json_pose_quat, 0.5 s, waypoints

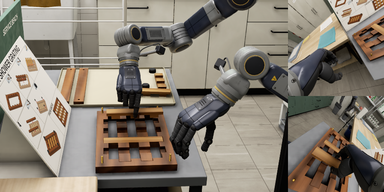R 480 -60 949, -1 0 -100, 14 99 0, 16, tips 15 25 124, 15 67 125, 6 45 63, -10 43 56, -22 42 51. L 418 308 1025, 0 0 -100, -100 0 0, 41, tips 15 -19 124, 21 -75 125, 4 -75 125, -12 -75 122, -27 -78 109. Base. Camera 733 1140 1545, -21 -89 -41, -98 22 2
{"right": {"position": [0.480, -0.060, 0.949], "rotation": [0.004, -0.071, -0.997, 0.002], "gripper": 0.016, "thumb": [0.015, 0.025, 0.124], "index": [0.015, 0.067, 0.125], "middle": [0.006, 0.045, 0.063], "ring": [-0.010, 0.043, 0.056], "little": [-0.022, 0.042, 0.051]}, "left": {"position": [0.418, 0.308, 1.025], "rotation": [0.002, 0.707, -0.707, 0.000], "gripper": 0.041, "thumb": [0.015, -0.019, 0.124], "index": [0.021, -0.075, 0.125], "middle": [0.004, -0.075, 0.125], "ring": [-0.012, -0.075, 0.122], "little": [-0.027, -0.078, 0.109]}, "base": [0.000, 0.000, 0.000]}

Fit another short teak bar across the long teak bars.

{"right": {"position": [0.495, -0.026, 0.925], "rotation": [0.001, -0.072, -0.997, 0.000], "gripper": 0.001, "thumb": [0.015, 0.034, 0.122], "index": [0.016, 0.059, 0.123], "middle": [0.006, 0.044, 0.063], "ring": [-0.010, 0.043, 0.055], "little": [-0.021, 0.041, 0.052]}, "left": {"position": [0.418, 0.309, 1.025], "rotation": [0.001, 0.707, -0.707, 0.000], "thumb": [0.015, -0.018, 0.124], "little": [-0.027, -0.077, 0.109]}}
